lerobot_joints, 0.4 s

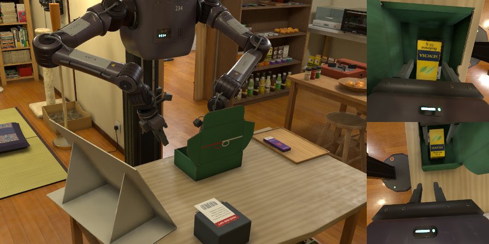R joints 45 67 -68 115 -61 -4 38, 379 -184 891, 1 43 -90, 100 -2 0, 30. L joints 65 16 -98 80 -64 -17 57, 431 -6 801, -1 -14 -99, -100 5 0, 74. Torso joints 798. Base. Camera 1417 -823 1494, -75 53 -40, 56 83 3
{"right_j1.pos": 44.8, "right_j2.pos": 67.3, "right_j3.pos": -67.6, "right_j4.pos": 114.5, "right_j5.pos": -61.0, "right_j6.pos": -3.7, "right_j7.pos": 38.3, "right_grip.pos": 27, "left_j1.pos": 65.0, "left_j2.pos": 16.4, "left_j3.pos": -97.6, "left_j4.pos": 80.3, "left_j5.pos": -63.8, "left_j6.pos": -16.7, "left_j7.pos": 56.7, "left_grip.pos": 68, "t1.pos": 798.4, "forward.pos": 0.0, "left.pos": 0.0, "turn_left.pos": 0.0}

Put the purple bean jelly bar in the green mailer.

{"right_j1.pos": 44.9, "right_j2.pos": 67.2, "right_j3.pos": -67.6, "right_j4.pos": 114.6, "right_j5.pos": -61.0, "right_j6.pos": -3.8, "right_j7.pos": 38.3, "right_grip.pos": 27, "left_j1.pos": 69.2, "left_j2.pos": 24.3, "left_j3.pos": -91.8, "left_j4.pos": 93.0, "left_j5.pos": -72.4, "left_j6.pos": -17.0, "left_j7.pos": 68.1, "left_grip.pos": 68, "t1.pos": 798.4, "forward.pos": 0.0, "left.pos": 0.0, "turn_left.pos": 0.0}
